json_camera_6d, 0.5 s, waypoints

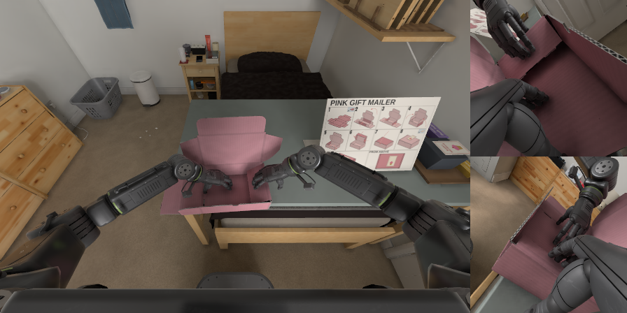R 122 113 648, -5 62 78, -100 -6 -1, 79, tips 13 -3 104, 18 87 105, 3 89 105, -10 87 102, -24 85 87. L -68 131 689, 3 61 79, -98 17 -9, 81, tips 12 10 103, 18 -88 105, 3 -90 105, -11 -91 102, -23 -88 86. Base. Head 0 52. Camera 1436, 0 -62 -79
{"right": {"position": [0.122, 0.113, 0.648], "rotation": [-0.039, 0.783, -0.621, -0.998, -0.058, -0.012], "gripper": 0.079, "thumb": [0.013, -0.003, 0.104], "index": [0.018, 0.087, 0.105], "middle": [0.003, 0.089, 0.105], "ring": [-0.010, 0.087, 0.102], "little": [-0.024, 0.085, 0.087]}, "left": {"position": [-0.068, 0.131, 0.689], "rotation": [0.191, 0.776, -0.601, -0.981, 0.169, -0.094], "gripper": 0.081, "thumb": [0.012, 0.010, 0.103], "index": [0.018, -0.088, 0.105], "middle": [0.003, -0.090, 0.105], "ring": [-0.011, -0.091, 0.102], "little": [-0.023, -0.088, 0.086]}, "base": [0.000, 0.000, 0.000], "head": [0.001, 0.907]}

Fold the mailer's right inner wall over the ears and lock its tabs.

{"right": {"position": [0.126, 0.117, 0.666], "rotation": [0.003, 0.783, -0.622, -0.997, -0.043, -0.059], "gripper": 0.069, "thumb": [0.013, 0.008, 0.104], "index": [0.018, 0.089, 0.105], "middle": [0.003, 0.088, 0.105], "ring": [-0.010, 0.087, 0.102], "little": [-0.023, 0.078, 0.090]}, "left": {"position": [-0.068, 0.136, 0.694], "rotation": [0.192, 0.771, -0.607, -0.981, 0.158, -0.110], "gripper": 0.080, "thumb": [0.012, 0.007, 0.103], "index": [0.018, -0.089, 0.104], "middle": [0.002, -0.090, 0.107], "ring": [-0.011, -0.090, 0.102], "little": [-0.023, -0.088, 0.086]}, "base": [0.000, 0.000, 0.000], "head": [0.001, 0.907]}
